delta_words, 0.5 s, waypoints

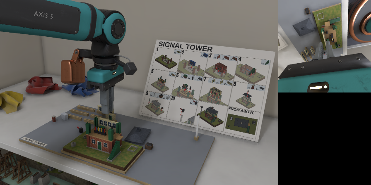R -83 315 685, 0 100 1, -44 1 -90, 12. Camera 450, 1 36 93, 100 -2 0

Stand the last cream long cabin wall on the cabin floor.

R left 26 up 17 away 185 tipaway 0
